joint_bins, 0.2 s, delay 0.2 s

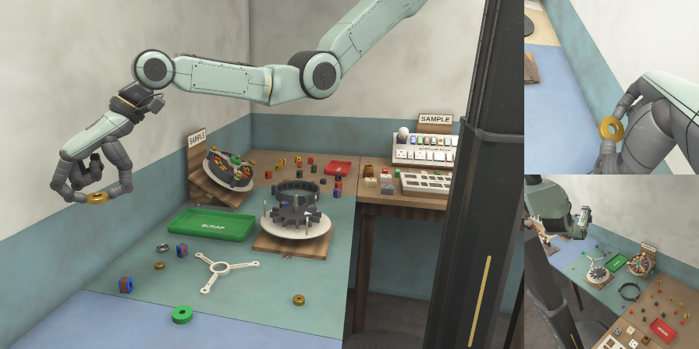R joints -39 44 56 3 -62 0, 661 516 254, -4 5 -100, 77 63 0, 19, tips 22 29 129, 23 81 130, 8 54 76, -14 52 67. Torso joints 814. Base. Camera 204 1029 512, 26 -91 -32, -96 -27 0

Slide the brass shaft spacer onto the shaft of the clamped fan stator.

136 104 166 141 110 106 9 128 128 128 128 128 128 128 128 128 128 128 128 128 128 128 128
